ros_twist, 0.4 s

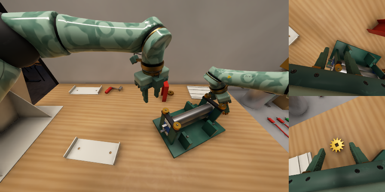R 561 -432 53, -10 -57 -81, -98 18 0, 66. L 488 -23 181, 6 -3 -100, 54 -84 5, 42. Base. Head 1 42. Camera 198 1 448, 74 1 -67, 1 -100 0

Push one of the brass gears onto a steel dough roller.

right_twist: {linear: {x: 0.000, y: 0.000, z: 0.000}, angular: {x: 0.00, y: 0.00, z: 0.00}}
right_gripper: {position: 0.066}
left_twist: {linear: {x: 0.086, y: 0.106, z: 0.000}, angular: {x: -0.20, y: -0.04, z: 1.94}}
left_gripper: {position: 0.042}
cmd_vel: {linear: {x: 0.000, y: 0.000}, angular: {z: 0.000}}
head: {pan: 0.00, tilt: 0.00}
